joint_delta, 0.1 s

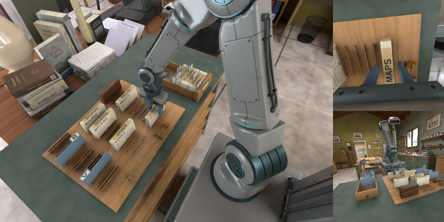R joints 36 28 24 126 -22 31 -84, 447 -105 70, 0 0 -100, -100 0 0, 44. Torso joints 565. Base. Camera 156 260 697, 32 -50 -81, -86 -52 -2

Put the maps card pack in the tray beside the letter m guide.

R500500500500500500500461 B500500500
